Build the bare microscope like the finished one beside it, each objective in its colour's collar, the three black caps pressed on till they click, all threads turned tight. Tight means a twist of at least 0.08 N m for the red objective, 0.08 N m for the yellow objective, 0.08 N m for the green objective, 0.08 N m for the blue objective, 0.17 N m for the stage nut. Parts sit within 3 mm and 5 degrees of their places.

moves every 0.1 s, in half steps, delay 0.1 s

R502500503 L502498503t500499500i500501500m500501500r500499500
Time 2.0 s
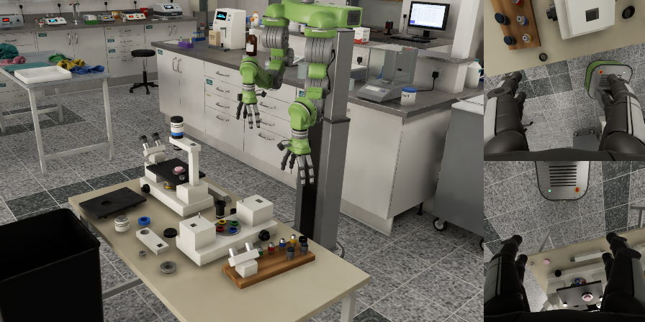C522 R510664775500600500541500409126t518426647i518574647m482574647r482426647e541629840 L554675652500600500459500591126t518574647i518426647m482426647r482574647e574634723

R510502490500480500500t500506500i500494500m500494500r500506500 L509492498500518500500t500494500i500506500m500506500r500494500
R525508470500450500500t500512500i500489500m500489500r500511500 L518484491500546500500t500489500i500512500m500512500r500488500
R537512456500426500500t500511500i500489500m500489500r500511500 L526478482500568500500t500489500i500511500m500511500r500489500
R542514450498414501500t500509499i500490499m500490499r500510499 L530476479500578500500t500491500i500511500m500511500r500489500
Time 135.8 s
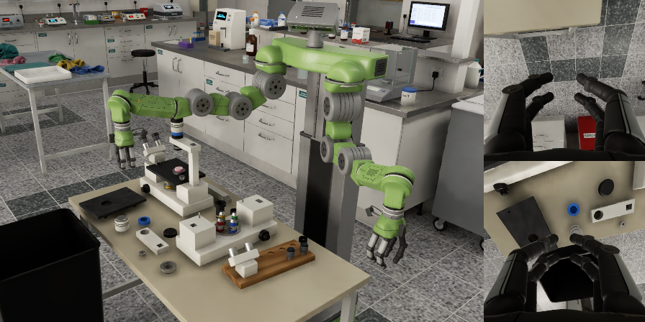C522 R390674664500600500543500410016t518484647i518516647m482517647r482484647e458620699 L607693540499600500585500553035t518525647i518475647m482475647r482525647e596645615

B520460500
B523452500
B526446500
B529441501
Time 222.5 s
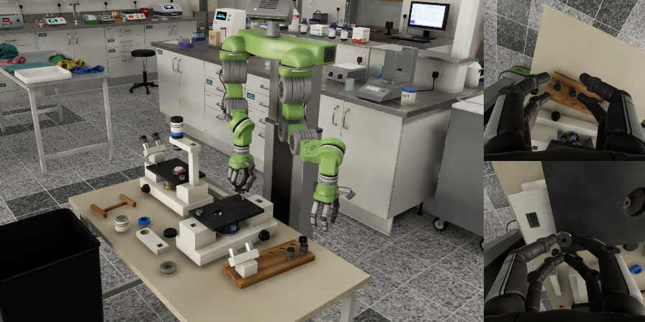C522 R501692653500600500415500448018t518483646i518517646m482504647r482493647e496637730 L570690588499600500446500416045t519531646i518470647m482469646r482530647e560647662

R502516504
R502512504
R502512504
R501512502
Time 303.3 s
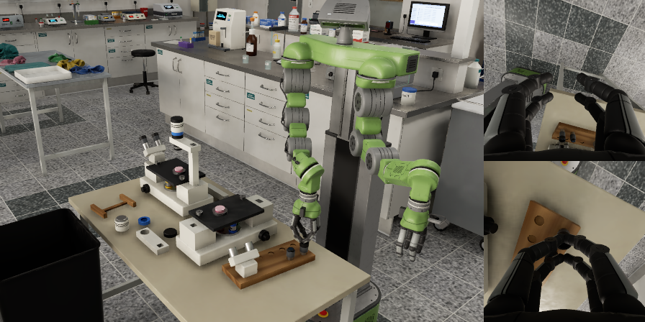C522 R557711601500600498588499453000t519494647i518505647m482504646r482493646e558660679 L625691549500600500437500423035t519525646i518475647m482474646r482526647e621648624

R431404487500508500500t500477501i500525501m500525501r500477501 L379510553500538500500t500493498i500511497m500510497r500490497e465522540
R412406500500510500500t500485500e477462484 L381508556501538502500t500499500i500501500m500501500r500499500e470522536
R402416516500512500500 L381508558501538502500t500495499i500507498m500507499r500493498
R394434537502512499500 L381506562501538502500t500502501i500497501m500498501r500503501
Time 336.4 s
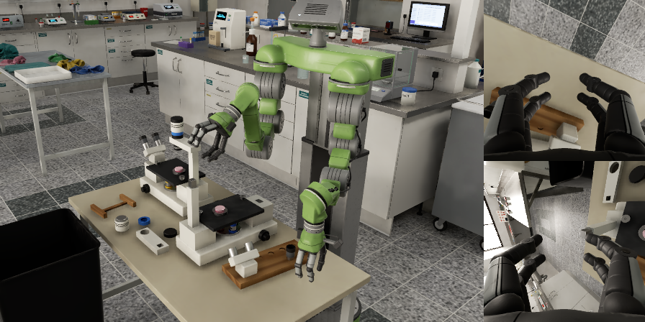C522 R467637614438563452548578540066t519459646i518541646m482541647r482459646e518660684 L554710548500600500448500415045t518531647i518470647m482469647r482531647e582667618

R417552526466564443500
R427568524469568446500
R435576520472570447500
R441582515473574449500
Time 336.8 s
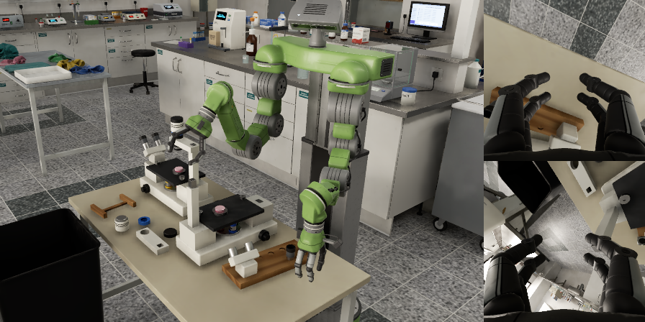C522 R448646620450577461586549485066t519459646i518541646m482541647r482459646e506659682 L554710549500600500448500415045t518531647i518470647m482469647r482531647e582667618

R445584514475576450500
R451590513479578453500
R455590511482578455500
R458592508483582457500
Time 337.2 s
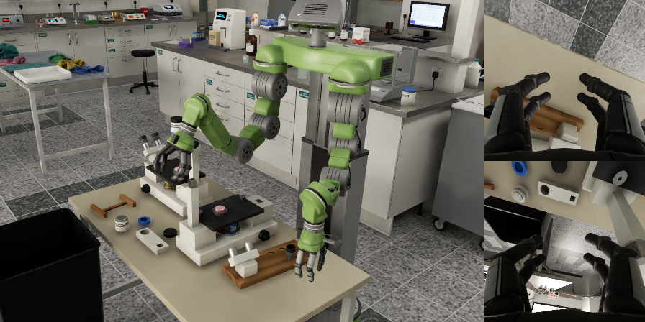C522 R436664622462588471575511435066t519459646i518541646m482541647r482459646e498663681 L554710549500600500448500415045t518531647i518470647m482469647r482531647e582667618

R461592506487584460500
R465594505490584463500
R468596506493586464500
R470596502494588468500
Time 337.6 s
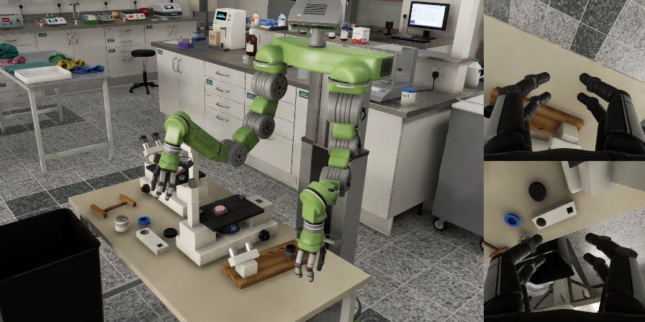C522 R428684624475595481526488404066t519459646i518541646m482541647r482459646e491666680 L554710549500600500448500415045t518531647i518470647m482469647r482531647e582667618

R472598501498590470500
R474598501503588472500
R476598500506588473500
R478590499506582480500
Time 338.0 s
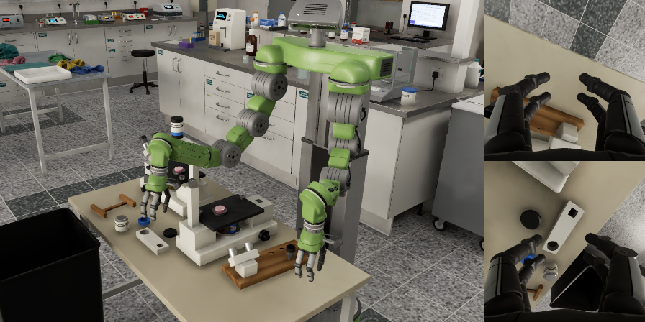C522 R423705624490599492461489408066t519459646i518541646m482541647r482459646e485665677 L554710549500600500448500415045t518531647i518470647m482469647r482531647e582667618

R482576499507570486500
R489544500505544491500
R498514501
hold
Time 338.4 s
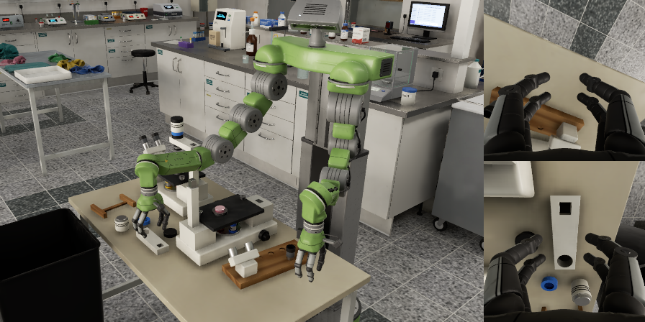C522 R419721624501600500422501437066t519459646i518541646m482541647r482459646e478658673 L554710549500600500448500415045t518531647i518470647m482469647r482531647e582667618

hold
R501520502
R501542502
R501554502
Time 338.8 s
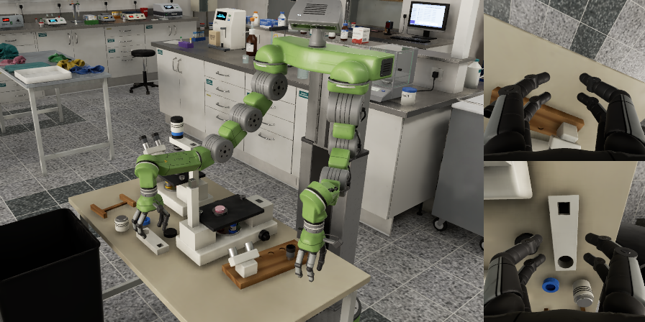C522 R419722624500600500422500438066t519459646i518541646m482541647r482459646e478658673 L554710549500600500448500415045t518531647i518470647m482469647r482531647e582667618

R500548500
R501530502
hold
hold
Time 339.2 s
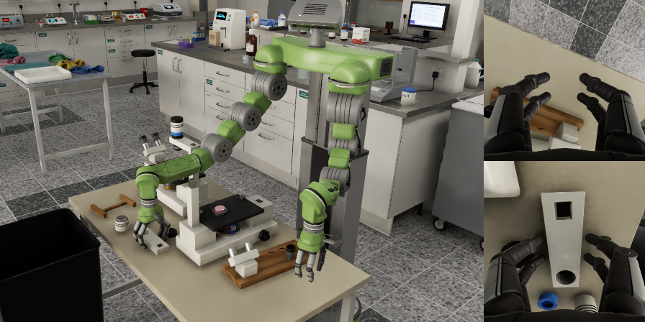C522 R419732624501600500422501438066t519459646i518541646m482541647r482459646e478657673 L554710549500600500448500415045t518531647i518470647m482469647r482531647e582667618

Rt500503500i500497500m500497500r500503500
Rt500505500i500495500m500495500r500505500
Rt500505500i500495500m500495500r500505500
Rt500505500i500495500m500495500r500505500
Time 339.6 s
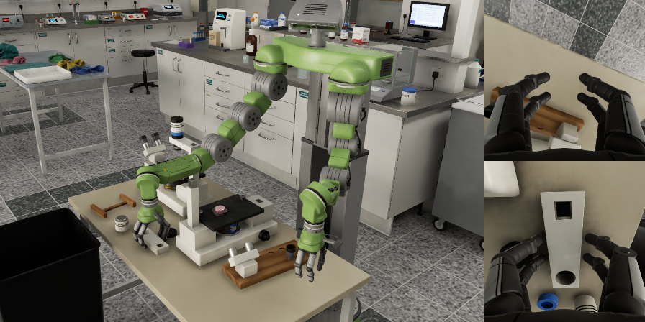C522 R419732624500600500422500438061t519461647i518538647m482538647r482461646e478658673 L554710549500600500448500415045t518531647i518470647m482469647r482531647e582667618

Rt500505500i500495500m500495500r500505500
Rt500505500i500495500m500495500r500505500
Rt500505500i500495500m500495500r500505500
Rt500505500i500495500m500495500r500505500
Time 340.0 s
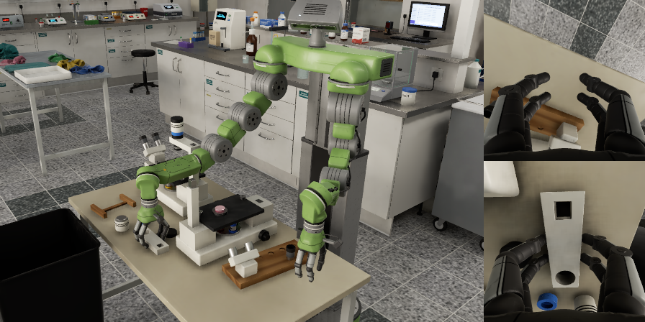C522 R419732624500600500422500438049t519467647i518533647m482533647r482467646e478658673 L554710549500600500448500415045t518531647i518470647m482469647r482531647e582667618

Rt500501500i500498500m500498500r500501500
Rt500514497i500480495m500480495r500519495
Rt500526491i500463485m500463485r500537486
Rt500535485i500453476m500452476r500547477
Rm500453476
hold
Rr500545477
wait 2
R503484501
R501468502498494501500
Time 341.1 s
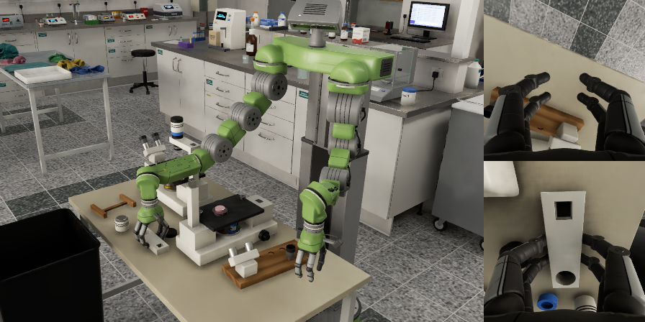C522 R419732624500600500422500438043t519471646i518530646m482530646r482471646e478658673 L554710549500600500448500415045t518531647i518470647m482469647r482531647e582667618

R497448503498472501500
R493434510500446500500
R488426512501430502500
R484426514501424502500
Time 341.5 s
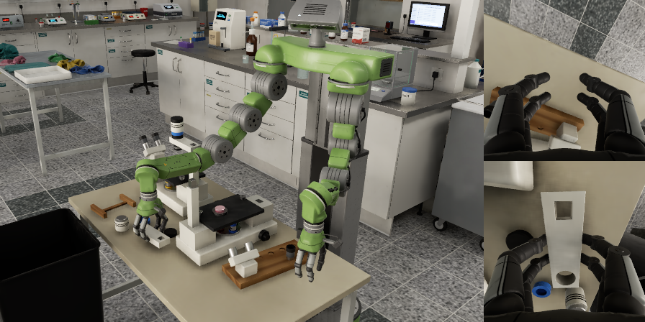C522 R418723624500600499435499424043t519471646i518530646m482530646r482471646e478659674 L554710549500600500448500415045t518531647i518470647m482469647r482531647e582667618

R483426516502424499500
R481426517502424499500
R480428518502424499500
R478428519500422500500
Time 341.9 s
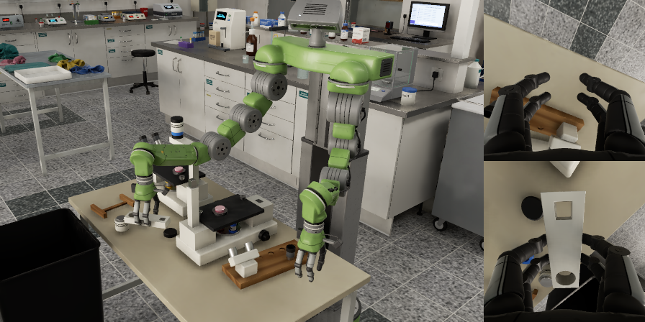C522 R415711627500600500476499403043t519471646i518530646m482530646r482471646e476656674 L554710549500600500448500415045t518531647i518470647m482469647r482531647e582667618

R476428520500422500500
R477430521500424500500
R476430520502424499500
R474430520502424499500
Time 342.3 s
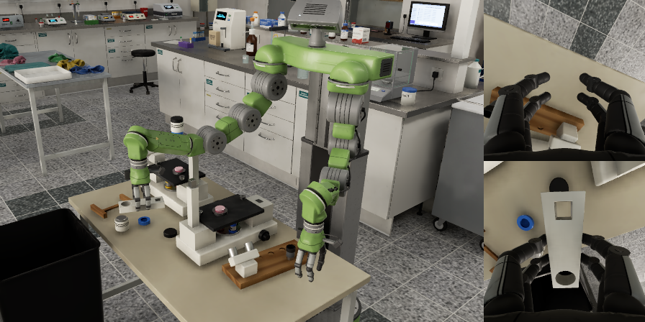C522 R410695631500600499537499407043t519471646i518530646m482530646r482471646e472649675 L554710549500600500448500415045t518531647i518470647m482469647r482531647e582667618

R475434518500428500500
R480442518500436500500
R488460512500460500500
R498482505500484500500
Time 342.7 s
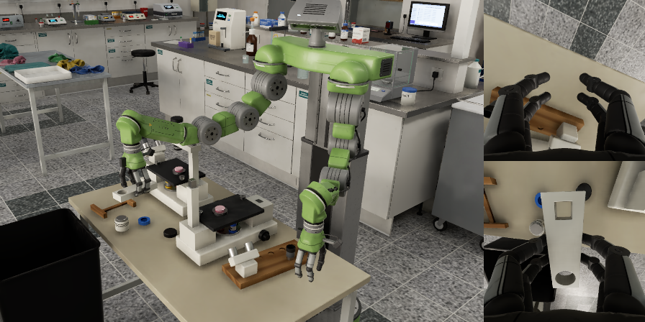C522 R404683634500600499577500436043t519471646i518530646m482530646r482471646e467640675 L554710549500600500448500415045t518531647i518470647m482469647r482531647e582667618

hold
hold
hold
hold
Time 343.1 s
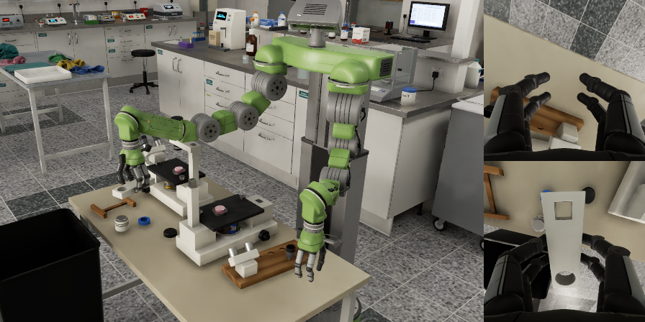C522 R404681634500600499581500442043t519471646i518530646m482530646r482471646e467638675 L554710549500600500448500415045t518531647i518470647m482469647r482531647e582667618

hold
R503496503
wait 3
R503494503 L503496501
R503484503e499486498 L503486501e498488496
R502470504e499470498 L501472502e498472496
R501454502e497456497 L501458502e498460496
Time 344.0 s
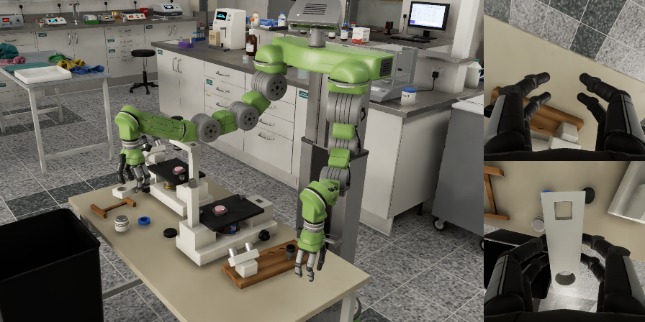C522 R404680635500600500581500442043t519471646i518530646m482530646r482471646e467637675 L554709549500600500448500415045t518531647i518470647m482469647r482531647e582666618

R503446503e497450497 L501448502e498454496
R503442503e498448496 L503444501e498450496
R503444501e498448496 L503446501e498450496
R503450501e498450496 L503452501e498454496
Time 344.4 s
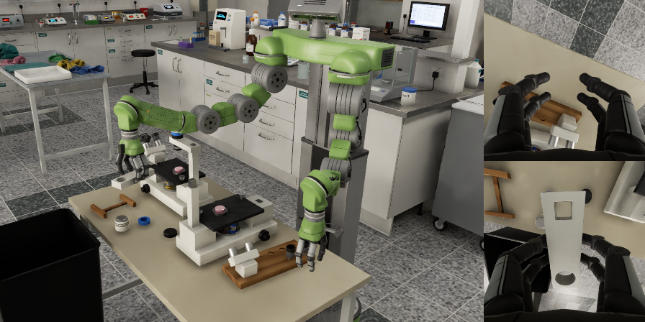C522 R404670635500600499581500442043t519471646i518530646m482530646r482471646e467628675 L554699549500600500448500415045t518531647i518470647m482469647r482531647e582657618

R503452501e499452498 L501456502e498456496
R503450503e499452498 L501454502e498454496
R503452503e499452498 L502456504e499456498
R503452503e499452498 L501454502e499456498
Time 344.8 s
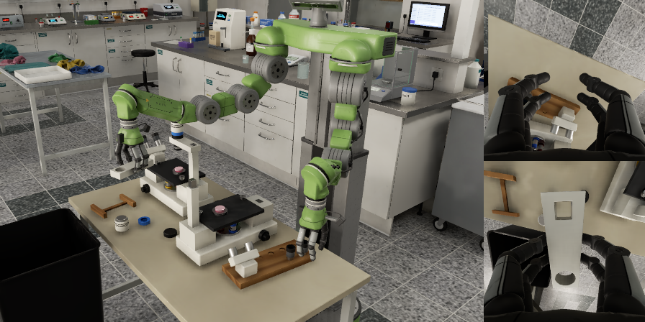C522 R404660634500600499581500442043t519471646i518530646m482530646r482471646e467619675 L554690549500600500448500415045t518531647i518470647m482469647r482531647e582647618

R503452503e499452498 L503454501e498456496
R503452503e497452499 L503452501e498454496
R503454503e497454499 L503456501e499456498
R503464503e499460498 L501466502e499462498
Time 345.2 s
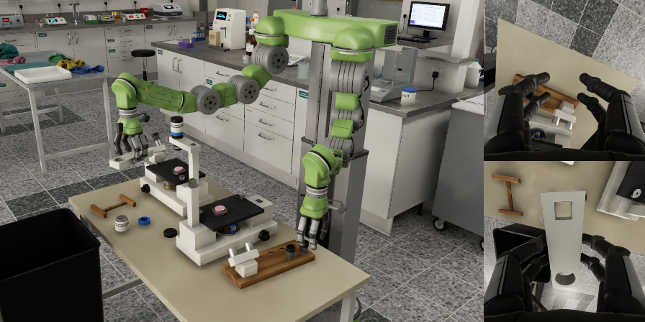C522 R404651634500600499581500442043t519471646i518530646m482530646r482471646e467609675 L554680549500600500448500415045t518531647i518470647m482469647r482531647e582638618

R503476503e499472498 L501480502e499474498
hold
R501496502
R501496502
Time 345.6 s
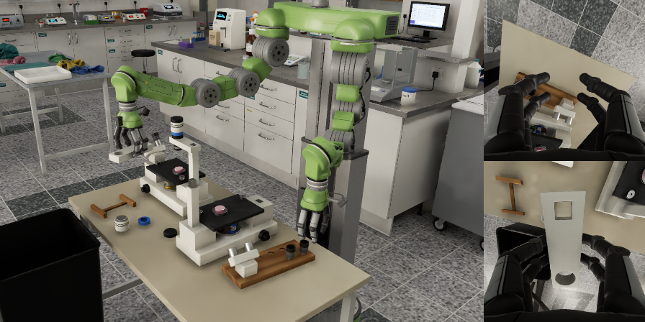C522 R404646635500600499581500442043t519471646i518530646m482530646r482471646e467604675 L554676549500600500448500415045t518531647i518470647m482469647r482531647e582632618

hold
hold
B501498500
B503489500
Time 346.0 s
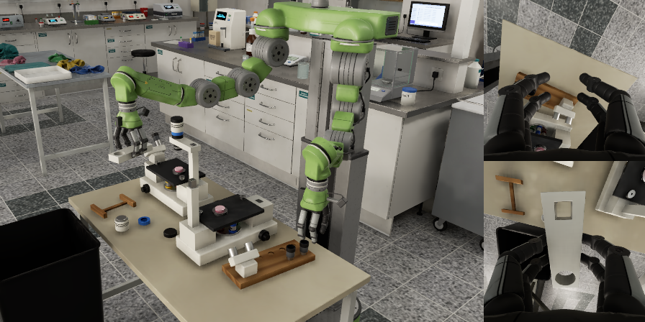C522 R404647634500600499581500442043t519471646i518530646m482530646r482471646e467604675 L554676549500600500448500415045t518531647i518470647m482469647r482531647e582632618

B506476500
B509463500
B512452500
B513445500
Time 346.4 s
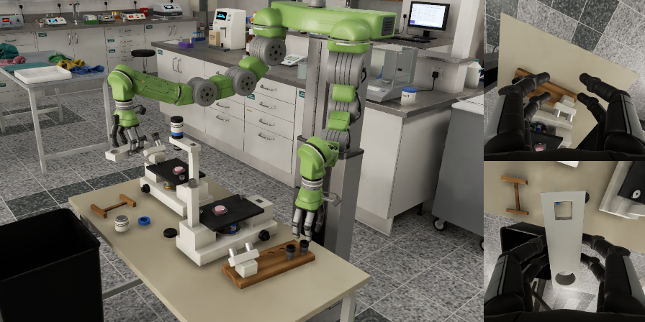C522 R398646638499600500581500442043t519471646i518530646m482530646r482471646e460604681 L548676553500600501448500415045t518531647i518470647m482469647r482531647e575632623

B514440500
B515441500
B514444501
B512452501
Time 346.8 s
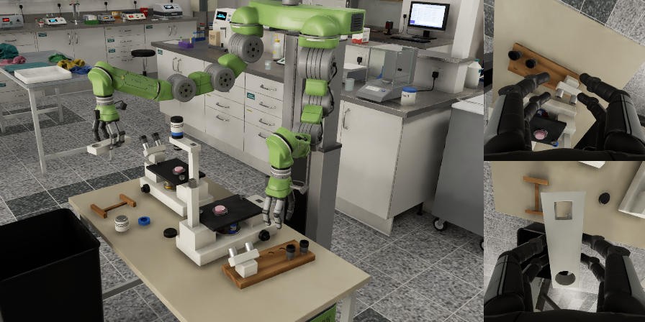C522 R380647654500600499581499442043t519471646i518530646m482530646r482471646e441604696 L530675567501600500448500415045t518531647i518470647m482469647r482531647e556632638

L507500497 B509461500
B507473500
B504486500
hold
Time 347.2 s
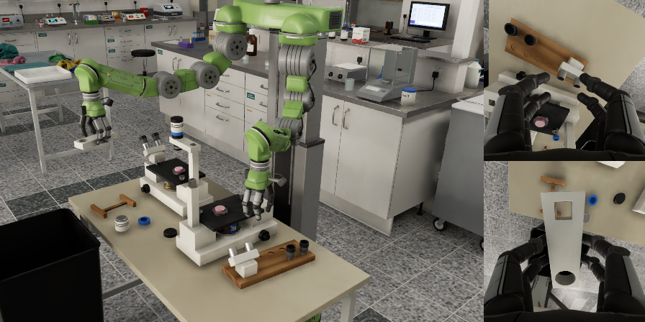C522 R363647666500600499581499442043t519471646i518530646m482530646r482471646e427604706 L514675580501600500448500415045t518531647i518470647m482469647r482531647e543632649

hold
hold
hold
hold
